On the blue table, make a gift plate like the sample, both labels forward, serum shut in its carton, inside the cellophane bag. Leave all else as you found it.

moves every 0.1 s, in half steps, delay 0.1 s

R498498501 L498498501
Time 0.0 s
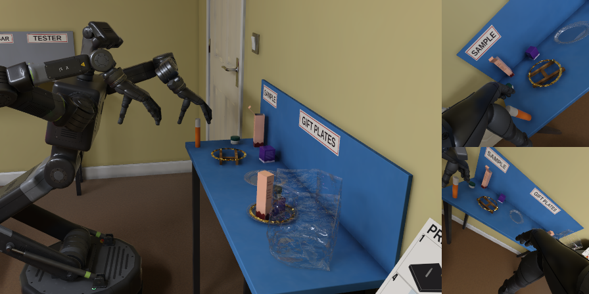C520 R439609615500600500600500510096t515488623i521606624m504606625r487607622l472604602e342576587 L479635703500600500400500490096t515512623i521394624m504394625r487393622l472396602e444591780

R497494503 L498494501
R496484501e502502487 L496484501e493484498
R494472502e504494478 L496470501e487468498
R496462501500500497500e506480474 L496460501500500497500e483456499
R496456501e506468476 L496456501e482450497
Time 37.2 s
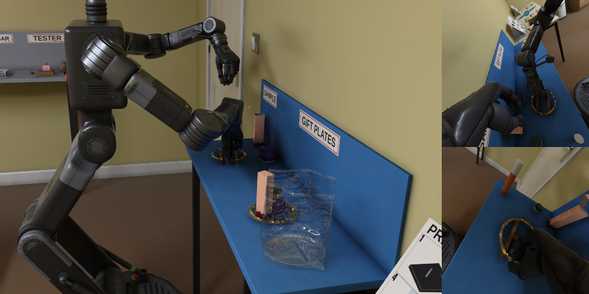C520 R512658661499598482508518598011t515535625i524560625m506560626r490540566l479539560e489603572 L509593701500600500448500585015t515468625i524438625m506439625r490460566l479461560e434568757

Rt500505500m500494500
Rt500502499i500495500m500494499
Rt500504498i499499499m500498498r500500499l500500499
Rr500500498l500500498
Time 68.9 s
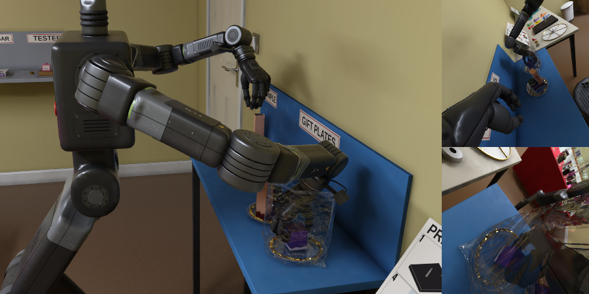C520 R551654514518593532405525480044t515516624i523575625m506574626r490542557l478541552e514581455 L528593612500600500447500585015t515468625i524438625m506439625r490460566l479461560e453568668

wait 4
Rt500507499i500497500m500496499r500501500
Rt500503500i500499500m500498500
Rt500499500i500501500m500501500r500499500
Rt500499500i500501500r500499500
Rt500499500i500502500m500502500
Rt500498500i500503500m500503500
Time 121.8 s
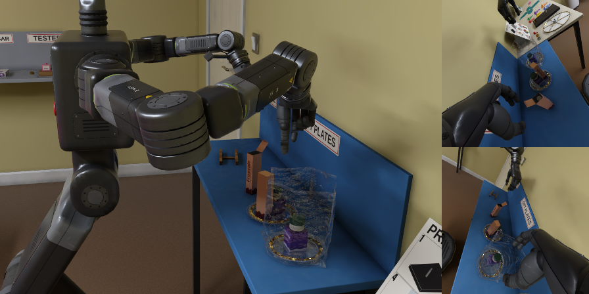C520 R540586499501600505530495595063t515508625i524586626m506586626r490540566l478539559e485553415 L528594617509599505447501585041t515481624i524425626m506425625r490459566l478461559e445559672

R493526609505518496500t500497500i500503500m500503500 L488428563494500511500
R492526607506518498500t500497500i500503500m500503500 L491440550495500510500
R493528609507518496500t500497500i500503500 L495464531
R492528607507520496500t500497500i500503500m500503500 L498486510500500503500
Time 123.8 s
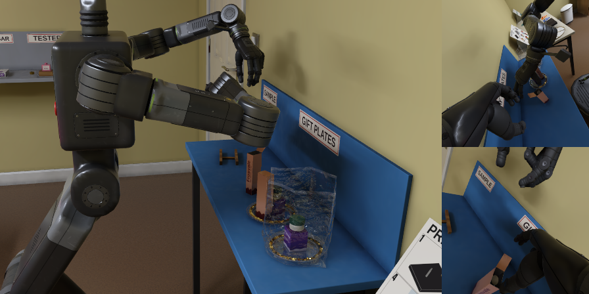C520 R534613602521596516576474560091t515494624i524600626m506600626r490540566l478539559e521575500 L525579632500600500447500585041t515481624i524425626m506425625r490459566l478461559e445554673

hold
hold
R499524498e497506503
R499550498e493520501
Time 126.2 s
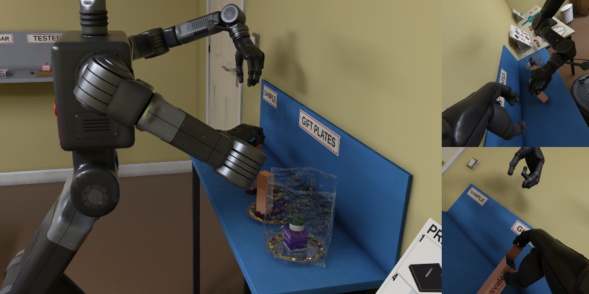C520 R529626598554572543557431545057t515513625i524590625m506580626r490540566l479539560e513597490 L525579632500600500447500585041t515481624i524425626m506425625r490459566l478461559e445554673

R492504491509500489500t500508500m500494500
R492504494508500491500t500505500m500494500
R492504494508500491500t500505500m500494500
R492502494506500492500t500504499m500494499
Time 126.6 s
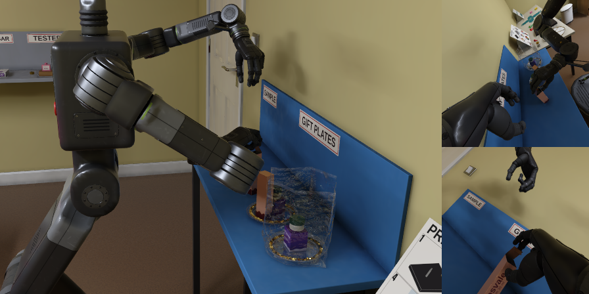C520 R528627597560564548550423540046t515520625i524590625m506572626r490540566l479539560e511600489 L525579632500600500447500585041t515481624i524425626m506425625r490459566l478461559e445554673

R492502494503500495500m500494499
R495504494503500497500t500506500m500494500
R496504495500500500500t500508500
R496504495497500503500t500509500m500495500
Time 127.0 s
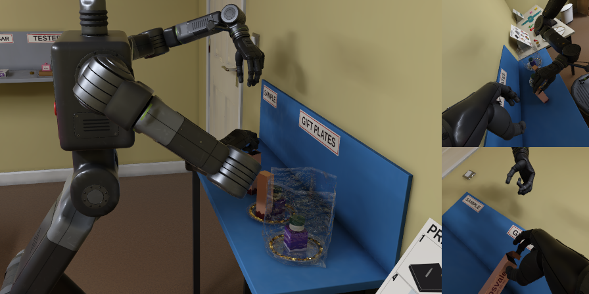C520 R527628596562561549547421538039t515524624i524590625m506566625r490540566l479539560e510601489 L525579632500600500447500585041t515481624i524425626m506425625r490459566l478461559e445554673

R497502497495500507500t499500500i500499500m500499500
R497502497494500508500t500502499i500495500m500496499r500500499l500500499
R499498498495500507500t501505498i500492500m500495498r500500497l500500497
Rt500500501i500498500m500498500r500499500l500499500
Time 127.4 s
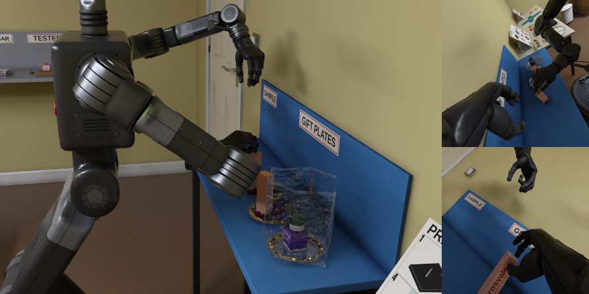C520 R527629596559565547551424541029t515530624i524587625m506562625r490540566l479539559e510601489 L525579632500600500447500585041t515481624i524425626m506425625r490459566l478461559e445554673

Rt500500501i500495500m500499501r500500501l500500501
R497498497t499500501i500491500
Rt500503500i500488500
Ri500488500
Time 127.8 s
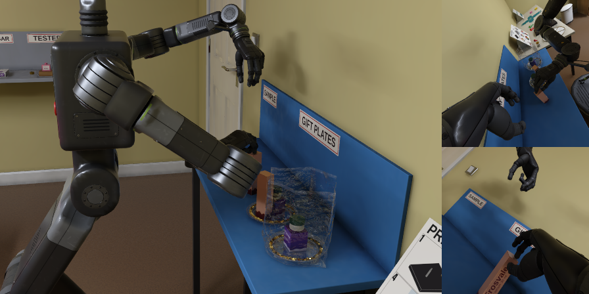C520 R527629596559566547552425541024t515531625i524581625m506560626r490540566l479539560e510600489 L525579632500600500447500585041t515481624i524425626m506425625r490459566l478461559e445554673

Ri500488500
R499498496i500488500
Rt500503499i500500499m500499499
Rt501508498i499501499m500497498r500500498l500500498
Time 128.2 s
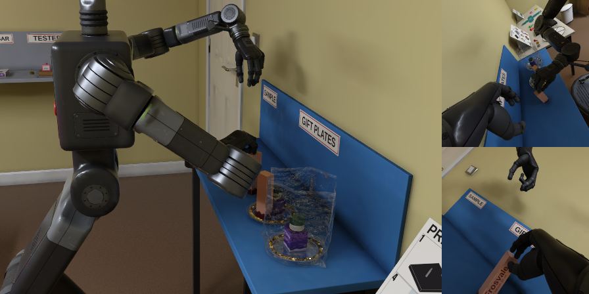C520 R527629595559566547552425541013t515533624i524563625m506560626r490540566l479539560e510600488 L525579632500600500447500585041t515481624i524425626m506425625r490459566l478461559e445554673

Ri499502499r500500497
Rt500506499m500494499l501500497
R500498497t500504499i500499500r500500497
R500496497t500501499m500496499
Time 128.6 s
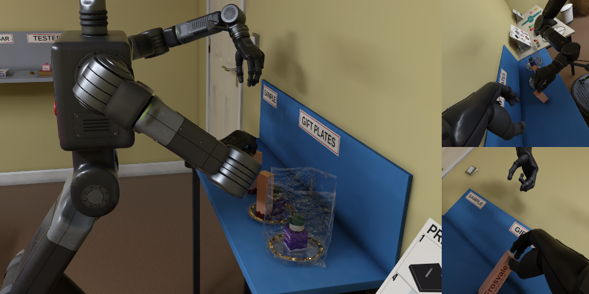C520 R527629595559566547552425541007t516540623i523566624m506558625r490540564l479539558e510600488 L525579632500600500447500585041t515481624i524425626m506425625r490459566l478461559e445554673

R500494497t500497501i501498501m500500499r500500501l500500501
R499492498t499490502i501499501m500507500
R499486498498500501500t499488502m500509501r500501503l500500502
R499482498495500507500t500490501i500502500m500509501r500500502l500500502
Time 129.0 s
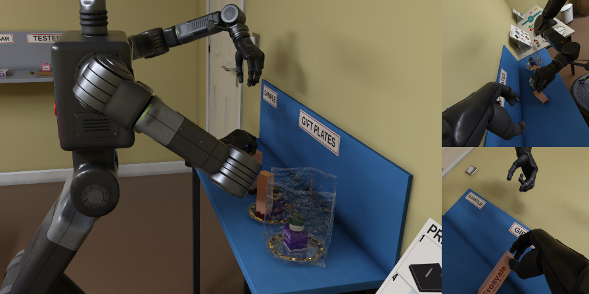C520 R527628595559566547552425541009t515538624i524564625m506558624r490540564l479539557e510600488 L525579632500600500447500585041t515481624i524425626m506425625r490459566l478461559e445554673

R502474499490500513500t500493500i500503500r500500502e518474506
R502468499486500520500m500503500e523464509
R503464500481500524500t500496500i500504500m500504500e525458513
R501464502480500525500t500496500i500504500m500504500
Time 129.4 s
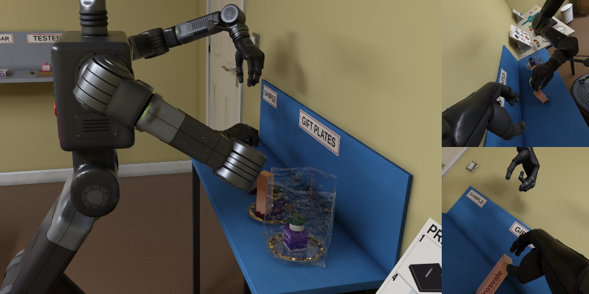C520 R527624595553574542558432546025t515527624i524567625m507567625r490540566l479539559e514596489 L525579632500600500447500585041t515481624i524425626m506425625r490459566l478461559e445554673

R501464502480500525500t500496500i500504500m500504500
R500472500484500519500t500497500
R499484498492500509500
hold
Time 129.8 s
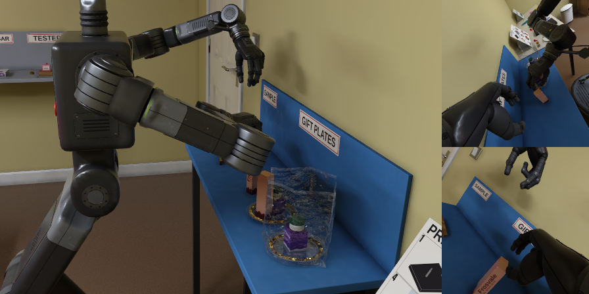C520 R527618596539587530568451554034t515522624i524572625m507571625r490540566l479539559e518587492 L525579632500600500447500585041t515481624i524425626m506425625r490459566l478461559e445554673

hold
R502498499494482505500t500499500i500501500m500501500
R506498500488464510500t500498500m500502500e519454470
R508496501482454513500i500501500
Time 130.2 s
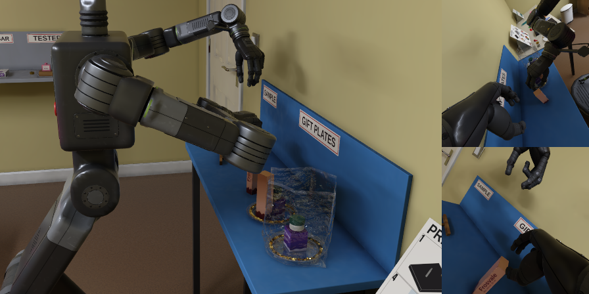C520 R527618596536588530566453558035t515522624i524572625m507572625r490540566l479539559e518586490 L525579632500600500447500585041t515481624i524425626m506425625r490459566l478461559e445554673

R510496502479448513500t500498500i500502500
R508496503478446511500m500501500
R507494505477446510500m500501500
R505494506477448507500t500499500e515390524
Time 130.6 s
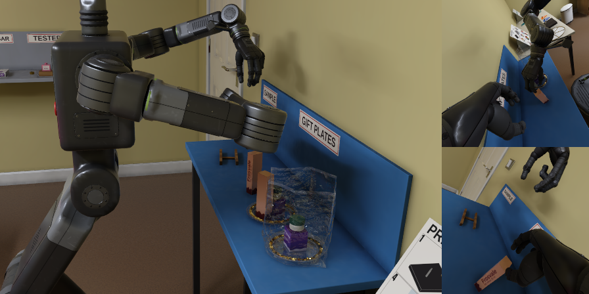C520 R528618597518595526544469584039t515520624i524574625m507574625r490540566l479539559e523571485 L525579632500600500447500585041t515481624i524425626m506425625r490459566l478461559e445554673

R505494506477452504500e507400536
R507494505479454503500t500499500i500501500m500501500e500424537
R505494503479454500500e497460539
R504494505479452497500t500498500i500502500m500502500
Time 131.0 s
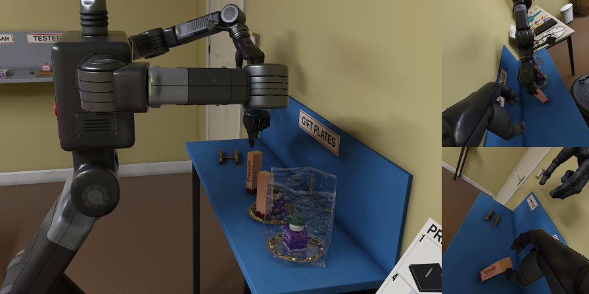C520 R529618598508599514513485598040t515519624i524574625m507574625r490540566l479539559e525552491 L525579632500600500447500585041t515481624i524425626m506425625r490459566l478461559e444554673

R500498506478448496500
R498496507476446494500
R498498504477444491500
R498496504480446489500t501499500i500501500m500501500
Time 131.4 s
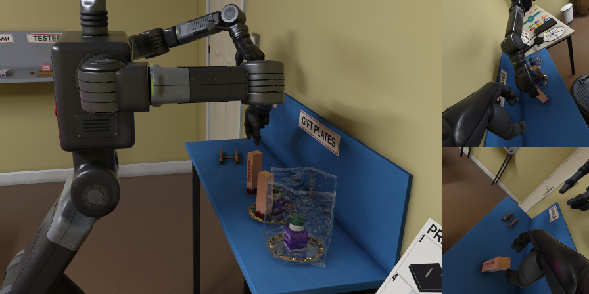C520 R531617599508600501477501597044t514518624i524576625m507576625r490540566l479539559e524554500 L525579632500600500447500585041t515481624i524425626m506425625r490459566l478461559e445554673

R498498504482452489500
R500496503487462490500e486514541
Rt500499500
hold
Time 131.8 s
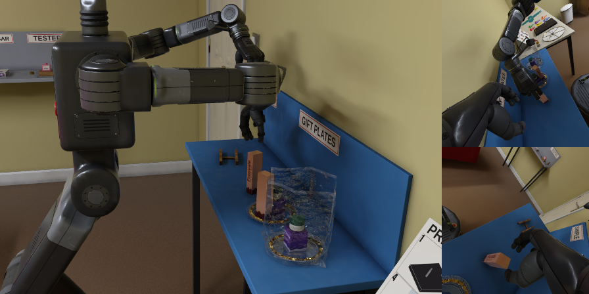C520 R531617600517598492445517582045t515517624i524577625m507577625r490540566l479539559e521557511 L525579632500600500447500585041t515481624i524425626m506425625r490459566l478461559e445554673

hold
hold
R497520497500498497500e498522507
R496540498e495544507
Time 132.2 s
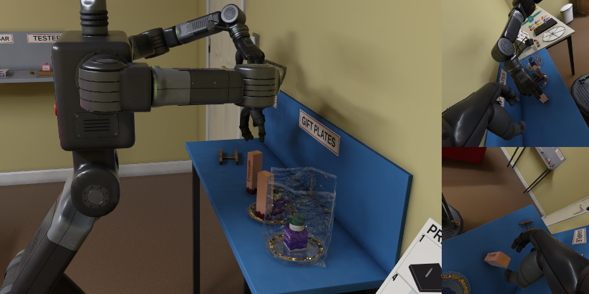C520 R531617600518598492445517582046t515516624i524577625m507577625r490540566l479539559e521557511 L525579632500600500447500585041t515481624i524425626m506425625r490459566l478461559e445554673

R496550498
R499546498
R500544497
R497540497
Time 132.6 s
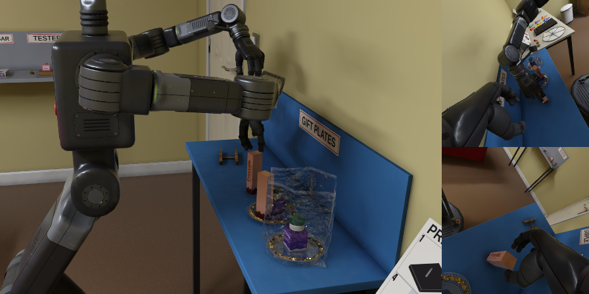C520 R531626600519598492444517581046t515516624i524577625m507577625r490540566l479539559e520565511 L525579632500600500447500585041t515481624i524425626m506425625r490459566l478461559e445554673

R497524497
hold
hold
hold
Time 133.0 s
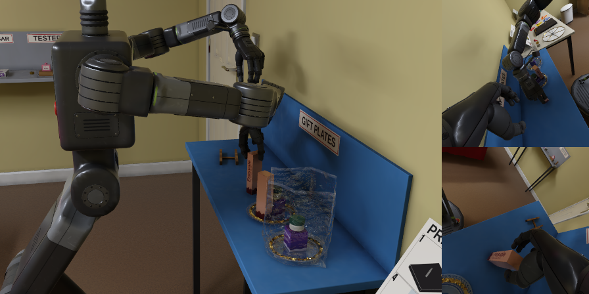C520 R531632600519598492444517581046t515516624i524577625m507577625r490540566l479539559e519568512 L525579632500600500447500585041t515481624i524425626m506425625r490459566l478461559e445554673

Rt500505500i500495500m500495500
hold
Rt500505500i500495500m500495500
Rt500504500i500495500m500495500
Rt500504500i500495500m500495500
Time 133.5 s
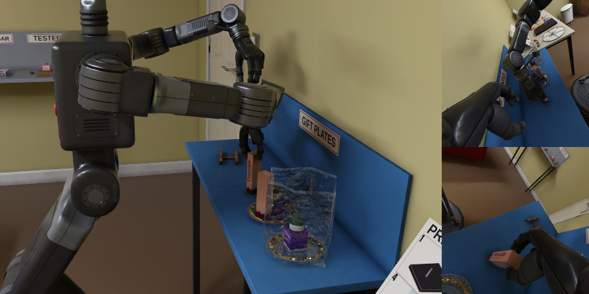C520 R531632600519598492444517581036t515521624i524572625m507572625r490540566l479539559e519568512 L525579632500600500447500585041t515481624i524425626m506425625r490459566l478461559e445554673

Rt500504500i500495500m500495500
Rt500504500i500494500m500495500
Rt500505500i500494500m500495500
Rt499500500i500499500m500495500
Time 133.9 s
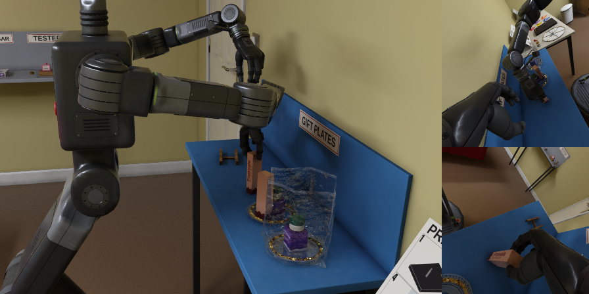C520 R531632600519598492444517581026t515524625i524565626m507565626r490540566l479539559e519568512 L525579632500600500447500585041t515481624i524425626m506425625r490459566l478461559e445554673

Rt500504499i499498499m500499499
Rt500509498i499497499m499498499r500500497l500500498
Rt501510498
Ri499495499m500496499r500500497l501500497
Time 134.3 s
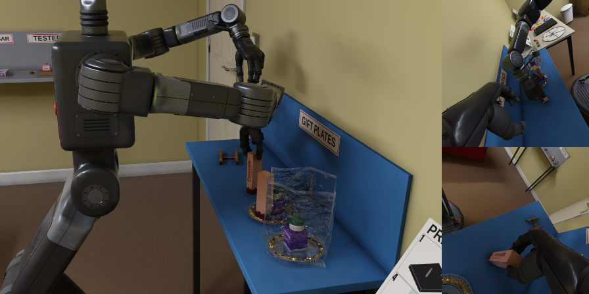C520 R531632600519598492444517581025t515525624i524565626m506565625r490540565l479539558e519568512 L525579632500600500447500585041t515481624i524425626m506425625r490459566l478461559e445554673

Rr500500497
Rr500500497l501501498
Rr500500497l500500498
hold
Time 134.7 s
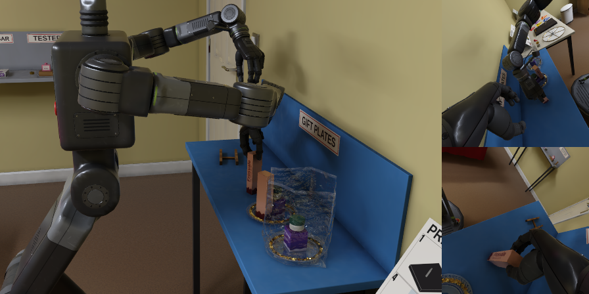C520 R531632600519598492444517581025t515525624i524565626m507565626r490540560l479540555e519568512 L525579632500600500447500585041t515481624i524425626m506425625r490459566l478461559e445554673

R497494497r500501498l500500498
R499478496
R501456489500502500500
R505436469500504500500t500508498r499501498l500501499e515460466
R509422450500508500500e521452450
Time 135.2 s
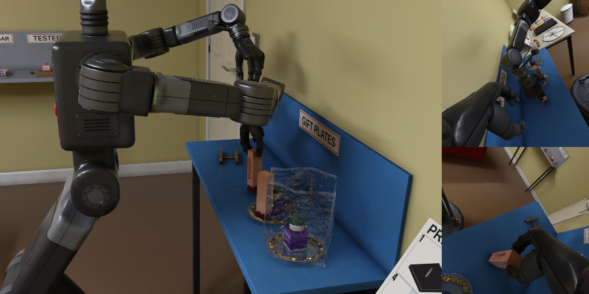C520 R531626599519598492445517582025t515525624i524565626m507565626r490541559l479540553e521564508 L525579632500600499447500585041t515481624i524425626m506425625r490459566l478461559e445554673

R513416436500510500500e519450433
R514416430500510500500e515452432
R515416429498512501500e509454431
R514414430498512501500e505452435
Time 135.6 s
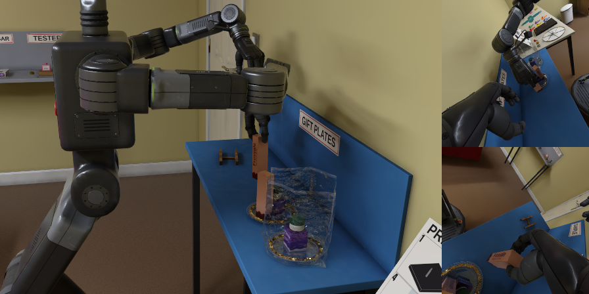C520 R534612587519598491450518585024t515525624i524565626m507565626r490542557l478541552e524556497 L525579632500600500447500585041t515481624i524425626m506425625r490459566l478461559e445554673

R515414432500510500500
R515416432500510500500
R515418429498512501500
R515416426498512501500
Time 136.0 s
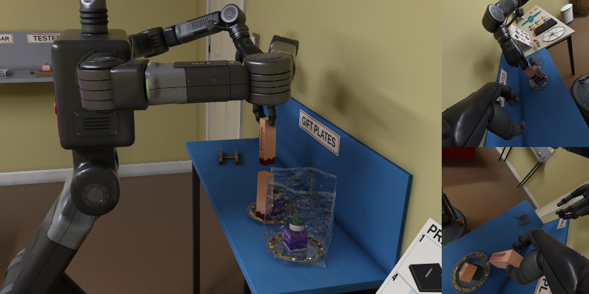C520 R538592571517598489458517589024t515525624i524565626m507565626r490542557l478541552e525545480 L525579632500600500447500585041t515481624i524425626m506425625r490459566l478461559e444554673

R517422422500510500500e487462440
R518430416500510500500e484466435
R518442408500512500500e480478428
R520454404500512500500e478486429
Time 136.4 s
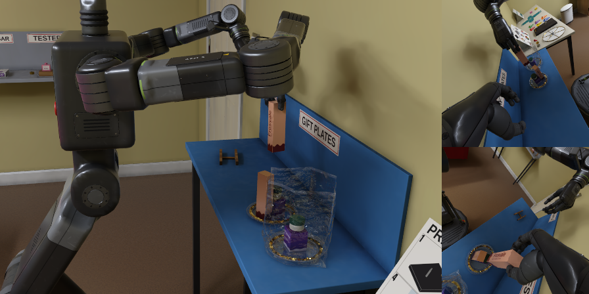C520 R542579557517598488464517592024t515525624i523565626m507565626r490542557l478541552e523540469 L525579632500600500447500585041t515481624i524425626m506425625r490459566l478461559e444554673

R523472395498510501500e474498424
R524486393498510501500e472506424
R524498393500510500500e469508427
R522506394500508500500
